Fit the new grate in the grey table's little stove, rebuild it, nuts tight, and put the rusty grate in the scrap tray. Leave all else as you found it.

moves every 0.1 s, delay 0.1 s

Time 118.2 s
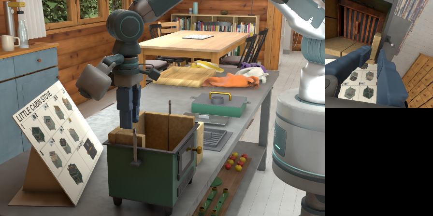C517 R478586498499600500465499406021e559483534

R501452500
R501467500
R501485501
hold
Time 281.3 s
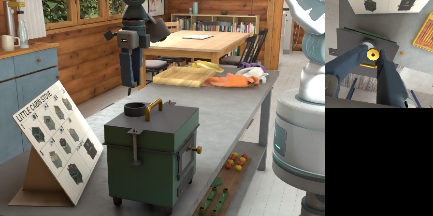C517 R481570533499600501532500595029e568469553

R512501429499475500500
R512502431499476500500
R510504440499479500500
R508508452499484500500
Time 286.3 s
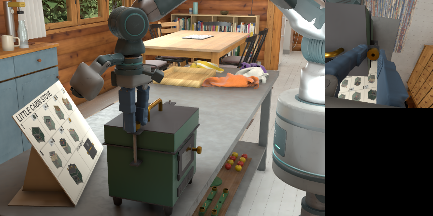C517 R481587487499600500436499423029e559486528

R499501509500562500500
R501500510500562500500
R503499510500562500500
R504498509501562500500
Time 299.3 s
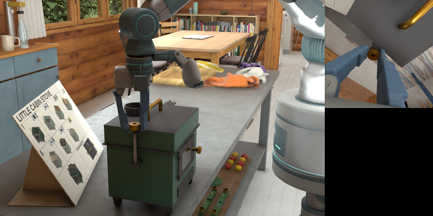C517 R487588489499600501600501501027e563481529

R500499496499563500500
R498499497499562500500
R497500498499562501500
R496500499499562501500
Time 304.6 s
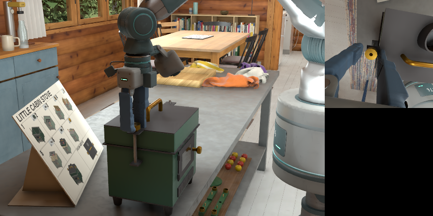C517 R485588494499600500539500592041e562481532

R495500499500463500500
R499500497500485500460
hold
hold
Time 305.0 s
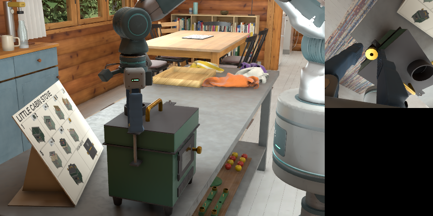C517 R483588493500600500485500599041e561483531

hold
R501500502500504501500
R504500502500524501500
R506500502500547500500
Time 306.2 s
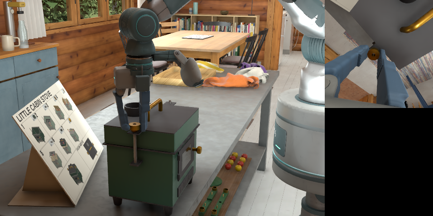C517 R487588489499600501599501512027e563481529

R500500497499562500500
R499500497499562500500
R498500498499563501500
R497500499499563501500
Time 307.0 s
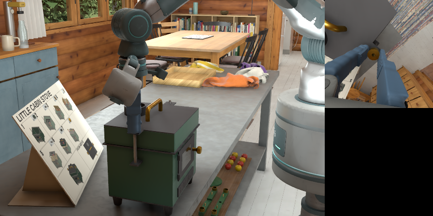C517 R483588486499600500496500400027e561485528

R497500506500562500500
R497500507500562500500
R499500508500563500500
R500500508500563500500
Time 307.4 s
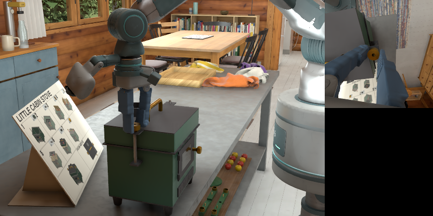C517 R480588487499600500421499438027e559486528

R501500508500562500500
R502500508500562500500
R504500508500562500500
R505500507500558500500
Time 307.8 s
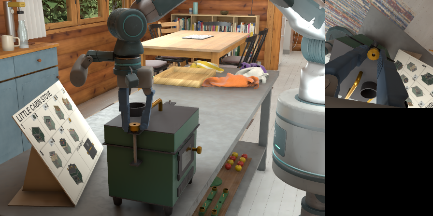C517 R480588490499600500402499520027e559486530

R504500505500538500500
hold
hold
hold
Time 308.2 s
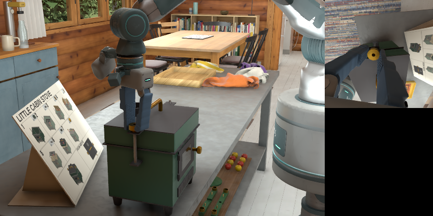C517 R481588492499600500428499569027e560484530

R501500501500500500517
hold
hold
hold
hold
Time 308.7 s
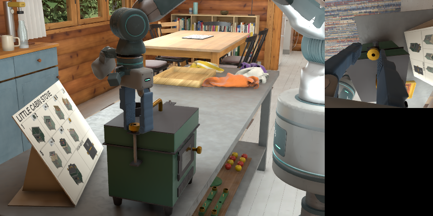C517 R481588492499600500428499569044e560484530

hold
R501495502
R499485504
R500472508500495500500
R504460514500487500500
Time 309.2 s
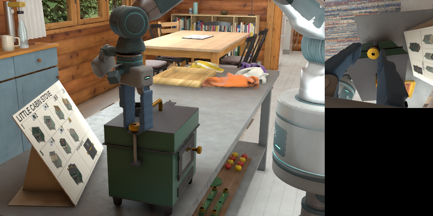C517 R481586492499600500428499569044e560484531

R512461525500473500500
R519473538500458500500
R523488548500446500500
R524496552500441500500
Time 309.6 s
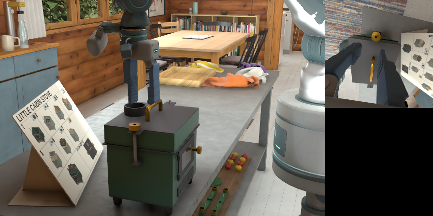C517 R484572501499600500408499540044e567474537

R525500553500439500500
R526501553501439500500
R525500554501439500500
R525500554501439500500
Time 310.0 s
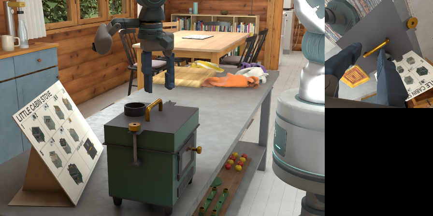C517 R494571522499600500409499458044e576464548

R525500554501439499500
R526501553501439499500
R525506553501439499500
R525516553501439500500
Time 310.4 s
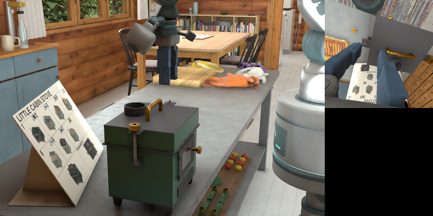C517 R504571543499600500472500404044e585457557

R525533553501439500500
R525552553501439499500
R525565552501440499500
R524570551501441499500
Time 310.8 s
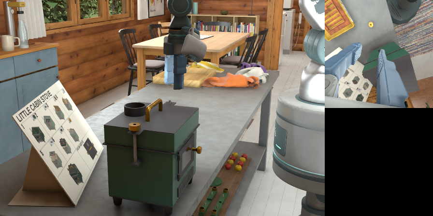C517 R514583565498600500554501416044e586456565

R521571543501450500500
R516572531502464500500
R510572518502479500500
R504571507
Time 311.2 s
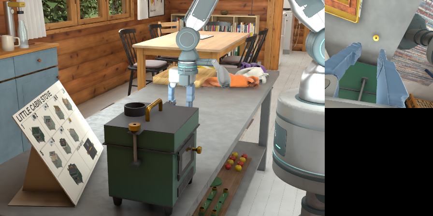C517 R522611582499600500595501470044e571466575

R501564501501498501500
R500552499
R500535499
R501520499
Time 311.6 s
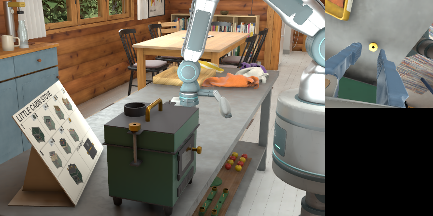C517 R523636584499600501598501478044e554483579

R501509499500500500500
hold
hold
hold
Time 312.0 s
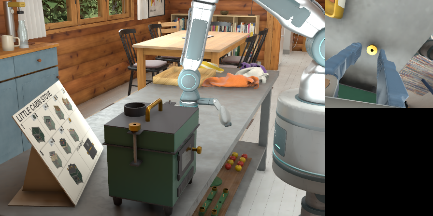C517 R523642584499600501598501478044e551487579

hold
hold
R500501498
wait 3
R500511500
R500520500
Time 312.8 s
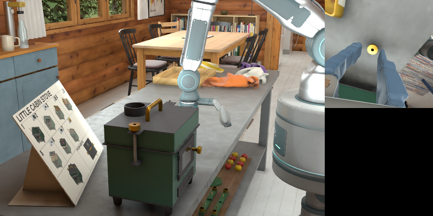C517 R523642583499600501598501478044e551487579

R498521501500499500500
R497513501
hold
hold
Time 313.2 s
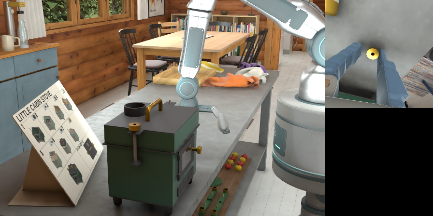C517 R522649584499600501598501479044e547493580

hold
R501501500500500500460
R500501500500500500460
R500501500500500500460
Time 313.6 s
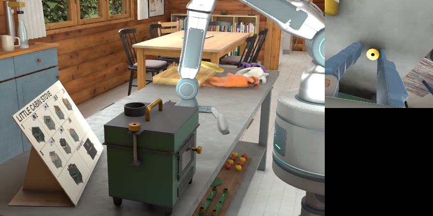C517 R522649584499600501598501479043e547493580

R501500499500500501471
hold
hold
R500497500
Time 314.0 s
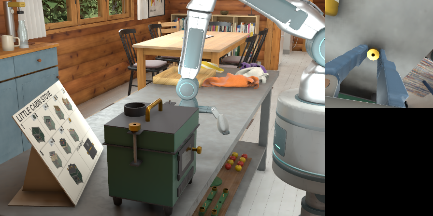C517 R522649584499600501598502479029e547493580

R500491500
R501485500
R501483500
R501486500
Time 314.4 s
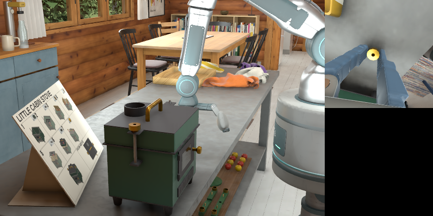C517 R522646584498600501598502479029e548490579

hold
hold
hold
hold
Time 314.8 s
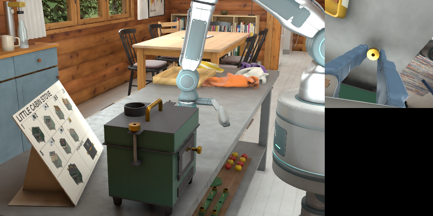C517 R522642584499600501598502479029e550487579

R501490500
R501478500
R501458499
R501444499
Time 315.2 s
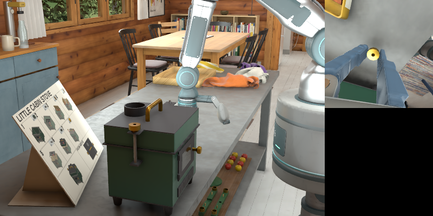C517 R522638584498600501598502479029e553484579

R500433497500497499500
R499431495500492499500
R495430486500478499500
R492431476500464500500
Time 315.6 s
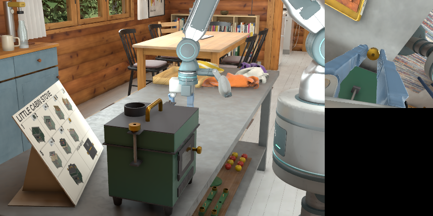C517 R521613583499600501599501484029e570467575

R488433467500450500500
R487438463500443499500
R486453461500439499500
R486471461500440500500
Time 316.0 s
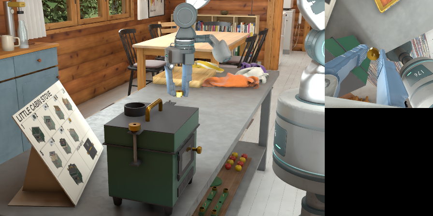C517 R517585572499600501590501545029e587456568

R487487465500446500500
R489496472500455500500
R494502482499471500500
R498505491499486501500
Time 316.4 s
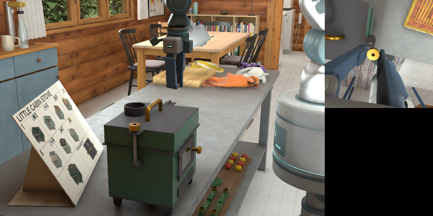C517 R512577558499600501534499594029e587456562

R500507498499496501500
R501507500
R501505500
R501503500
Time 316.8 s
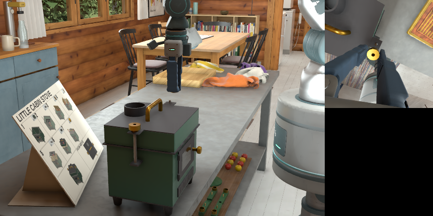C517 R511580555499600500522500598029e586457562

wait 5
R501501500
hold
R502501501
R502501501
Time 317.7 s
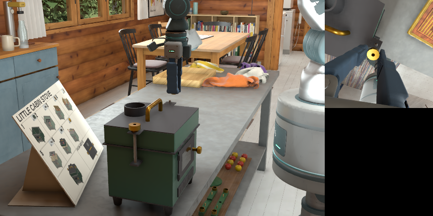C517 R511581555499600500522500597029e585457562

hold
hold
R495506502
R490511503
R490514503
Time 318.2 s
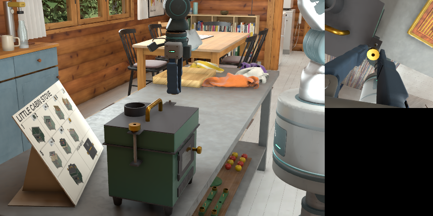C517 R510581555499600500522500597029e584457562

R494511502
R499510501
R502509501500504501500
R504506499500524501500
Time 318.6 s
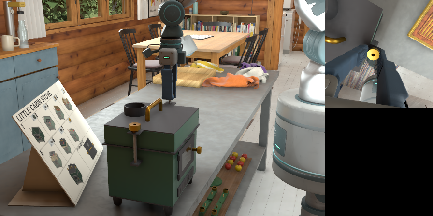C517 R507586556499600500522500597029e580460562

R507506498500546500500
R508506496500559499500
R507506494500562499500
R506506492499562499500
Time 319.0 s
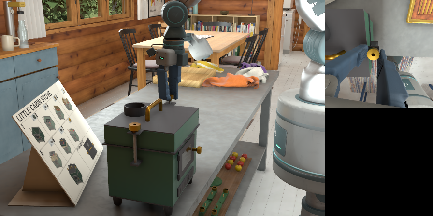C517 R508586556497600500568502573029e581459561

R505506491499562499500
R504506491499562499500
R502506491499561499500
R500506491498561499500
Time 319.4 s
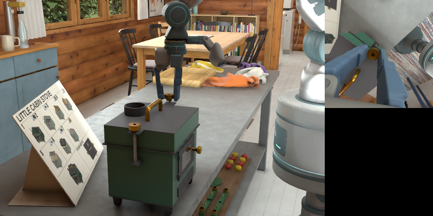C517 R509586553498600501600502495029e581459560

R498506491498562499500
R497506492498562500500
R495506494499562500500
R494506496499562500500
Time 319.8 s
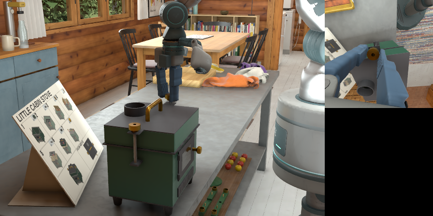C517 R508586550499600501562502421029e580460559

R494506497499562500500
R494506499499562501500
R494506501499562501500
R494505504499562501500
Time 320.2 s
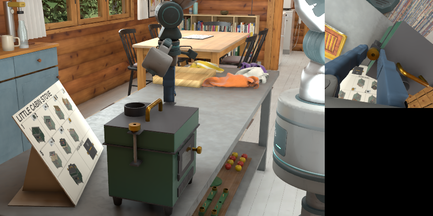C517 R505587549500600501480501402029e577461558

R495502505500562501500
R496502506500562501500
R498502506500562501500
R499502507500562501500
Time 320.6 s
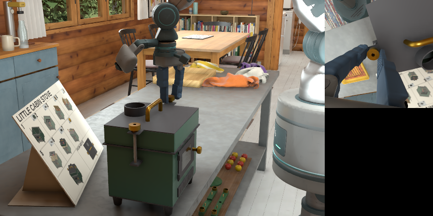C517 R503587551500600500412500452029e576462560

R500502507500562501500
R502501507501562501500
R503499506501562501500
R504498505500562500500
